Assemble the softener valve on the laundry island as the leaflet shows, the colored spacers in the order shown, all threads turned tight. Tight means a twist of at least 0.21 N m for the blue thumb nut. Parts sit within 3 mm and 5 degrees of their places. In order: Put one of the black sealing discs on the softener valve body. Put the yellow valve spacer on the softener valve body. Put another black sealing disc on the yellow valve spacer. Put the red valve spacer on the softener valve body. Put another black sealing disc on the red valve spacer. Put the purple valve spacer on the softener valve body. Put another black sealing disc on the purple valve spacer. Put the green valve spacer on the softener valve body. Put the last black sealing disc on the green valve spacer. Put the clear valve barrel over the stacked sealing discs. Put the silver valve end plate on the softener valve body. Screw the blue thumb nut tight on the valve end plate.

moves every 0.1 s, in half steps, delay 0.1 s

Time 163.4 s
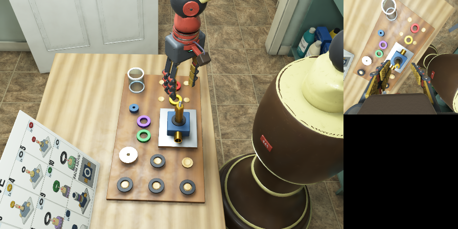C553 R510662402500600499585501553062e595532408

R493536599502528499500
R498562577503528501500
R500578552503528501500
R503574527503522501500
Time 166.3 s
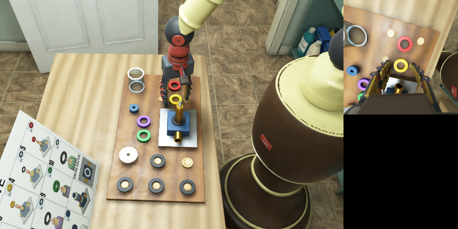C553 R508702422500600500597500526060e569547417

hold
hold
hold
hold
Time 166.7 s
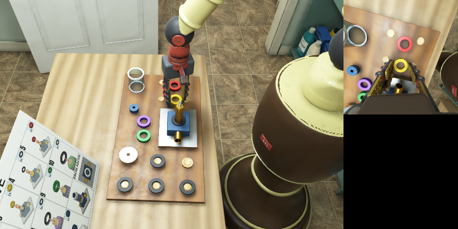C553 R508702422500600500597500526043e569547417

hold
R501496502
hold
hold
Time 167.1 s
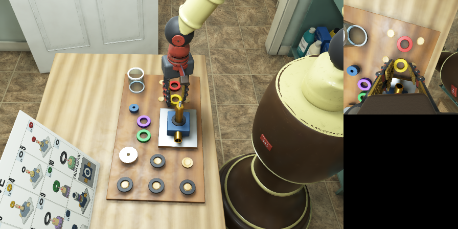C553 R508702422500600500597500526043e569547417

hold
R503476498
R503452498
R503422501
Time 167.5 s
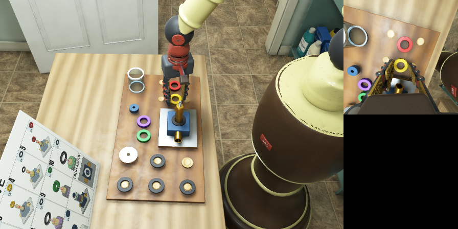C553 R508701422500600500597500526043e570547417

R504404500499498498500
R502392496499486498500
R504392491499474498500
R504404476500466500500
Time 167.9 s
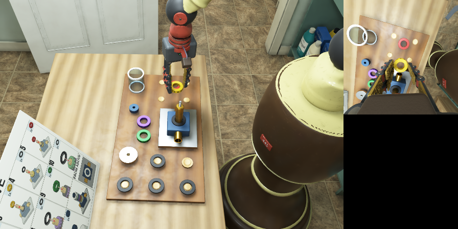C553 R508682422499600500595501530043e582538415

R506418461500462500500
R508440441501460497500
R509456424499462498500
R513478407499462498500
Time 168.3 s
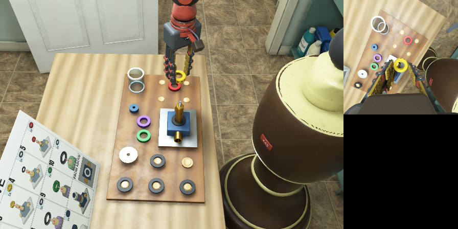C553 R509665414499600500584500554043e593532412

R514492402499464498500
R514498413499470498500
R509500435497478499500
R508500467
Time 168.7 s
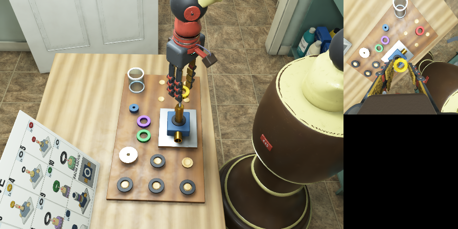C553 R511663395500600501568499573043e595532406

R504498491
hold
hold
hold
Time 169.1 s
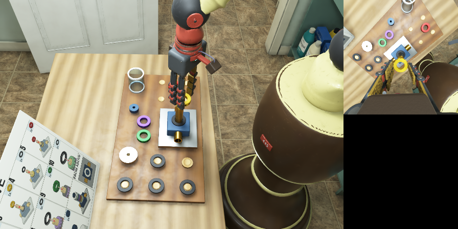C553 R512663391500600500565500576043e595532405

hold
R497516507
R493534511500498500500
R494538509
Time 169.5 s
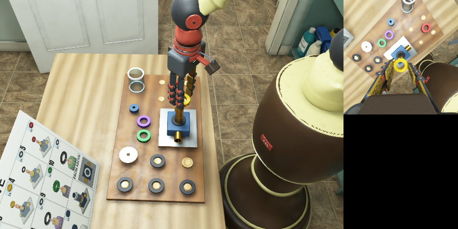C553 R511665391501600500565500576043e594532405

R498528504
R501518502
R504516502
R504524502
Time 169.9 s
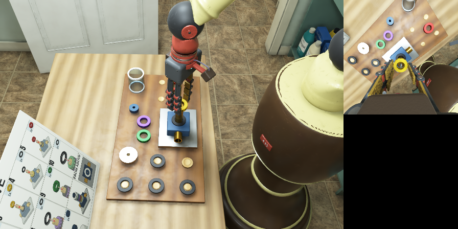C553 R510672392501600500564500577043e589534405

R503538501
R503548501
R503552501
R503548501
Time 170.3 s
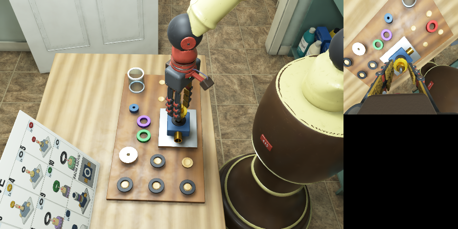C553 R510681392501600500564499577043e584537404

R503538501499500503517
R503520501
R503508501
hold
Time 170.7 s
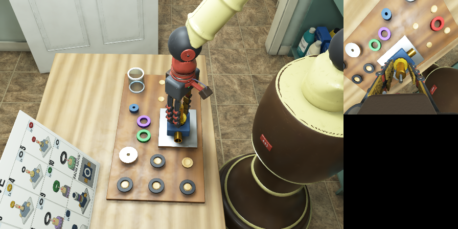C553 R510688392500600500564500577043e580540403

hold
hold
hold
hold
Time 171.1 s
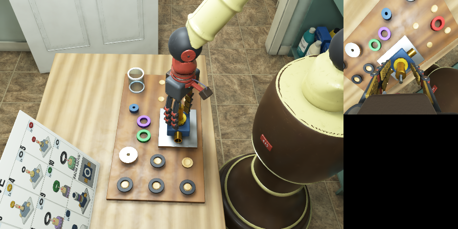C553 R510688392500600500564500577060e579540403

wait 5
R502468503500502500500
R502438503
R501408502500502500500
R502398496500504500500
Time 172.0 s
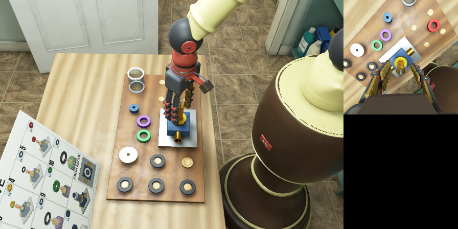C553 R510680392500600500565500576060e583538404

R488404477500504500500
R476422454502504499500
R460458428501504497500
R451492410499504498500
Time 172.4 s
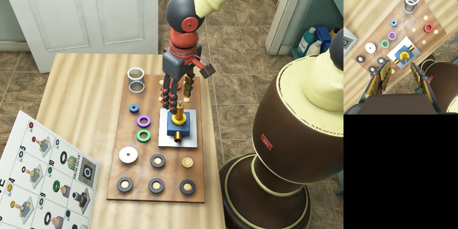C553 R507662386499600500567500574060e592533404

R452520408499504498500
R455534413500504500500
R466558431498504501500
R478576450
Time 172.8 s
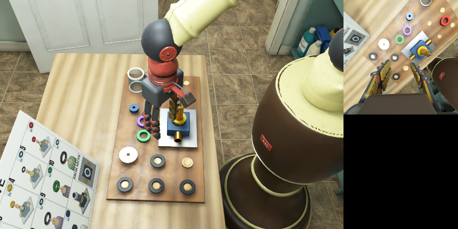C553 R497667367501600501569499572060e581538396

R490574476497504502500
R495556492
R501530502
hold
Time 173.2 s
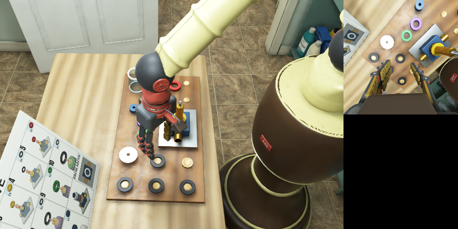C553 R494682361501600500571499571060e571545390

hold
hold
hold
hold
